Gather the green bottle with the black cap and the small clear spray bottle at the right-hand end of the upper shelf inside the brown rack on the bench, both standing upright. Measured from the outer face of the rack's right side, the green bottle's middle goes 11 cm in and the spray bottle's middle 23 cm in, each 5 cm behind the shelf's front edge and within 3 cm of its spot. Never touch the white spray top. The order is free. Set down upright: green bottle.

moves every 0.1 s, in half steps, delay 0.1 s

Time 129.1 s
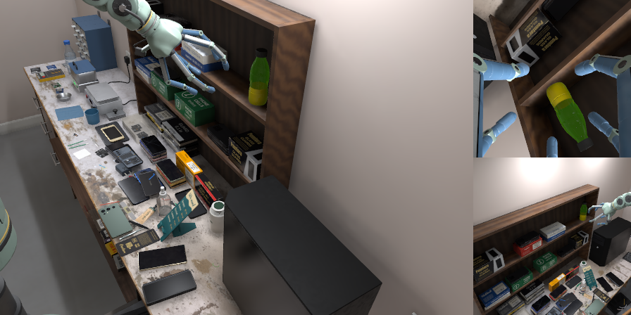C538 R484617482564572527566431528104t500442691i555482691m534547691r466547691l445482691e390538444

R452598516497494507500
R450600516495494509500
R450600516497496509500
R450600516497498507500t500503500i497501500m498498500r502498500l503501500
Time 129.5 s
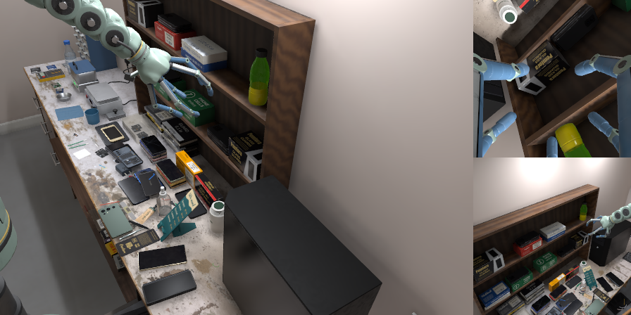C538 R473639486559576528569435533104t500442691i555482691m534547691r466547691l445482691e391545449

R452596516497500507500m498497500r502497500
R450598516497502507500t500508499i489504499m493491499r507490499l511504499
R452598518497504505500t500501500i499500500m499499500r501499500l501500500
R448602516497506507500t500507500i492503500m495493500r505493500l508503500
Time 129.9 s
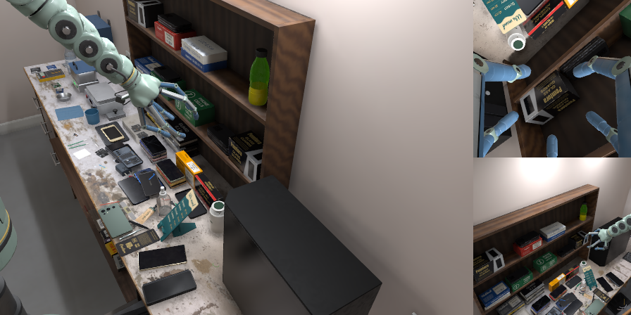C538 R462660489556579526571438533089t500448691i547485691m530541691r471540691l453485691e391556458

R448598518499508506500t500499501i503499501m502502501r498503501l497499501
R450596518499510506500m502502500
R450598518497510507500
R450598518497512505500
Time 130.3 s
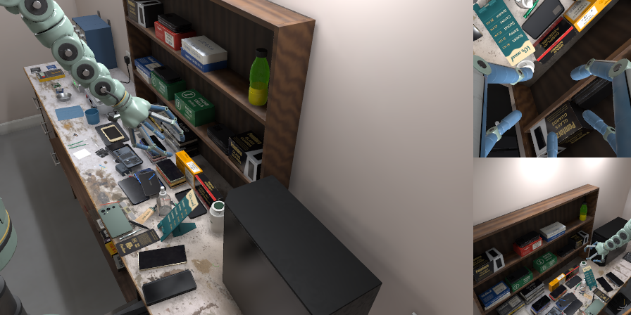C538 R452681493554582521576442530092t500448692i549484692m531542692r469542692l451484692e389570471

R450600516499514504500
R448598518499514506500
R448598518499516506500
R452596519499516504500
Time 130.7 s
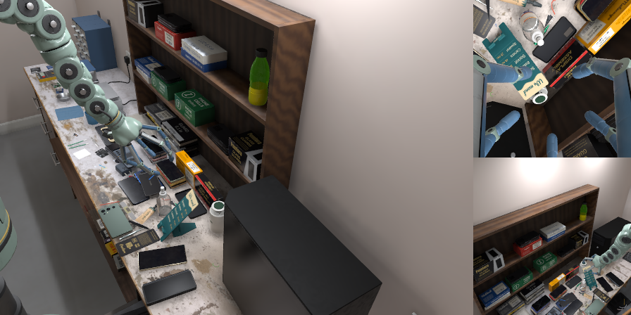C538 R441703496552584514581446522094t500447692i550484692m531543691r469543692l450484692e383588486

R452596518499516504500
R452594516499518506500e483578537
R456584517501516506500
R483568507498516502500
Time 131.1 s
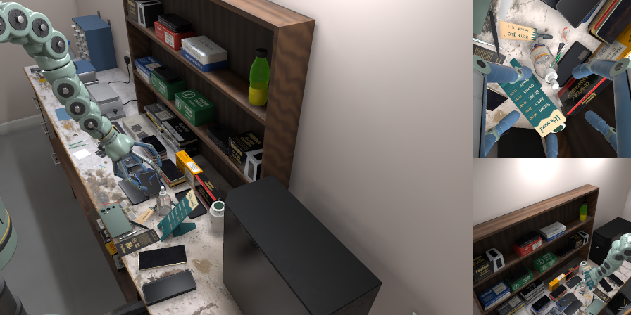C538 R427724501548587508586451512094t500447692i550484692m531543691r469543692l450484692e378606495

R491546505500512502500
R483532507500506502500
R493514507
hold
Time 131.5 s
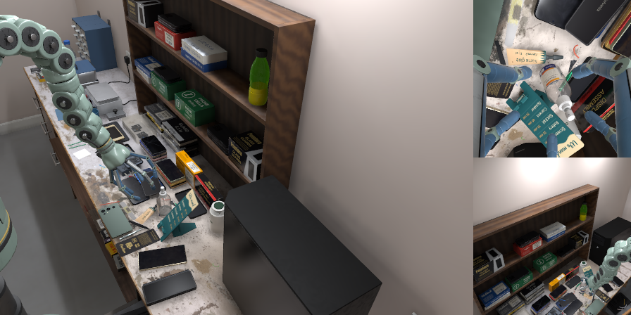C538 R425733501549587503587451506094t500447692i550484692m531543691r469543692l450484692e378612497

hold
hold
hold
R504506497500500498500
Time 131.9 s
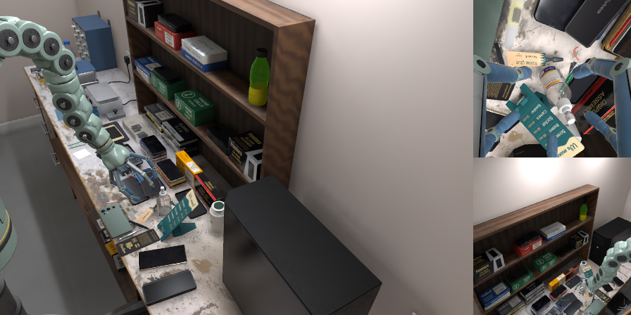C538 R425733501549587503587451506094t500447692i550484692m531543691r469543692l450484692e379613497

R506512499501500492500
R512518500502500486500
R516524500501500482500
R518528501501500480500
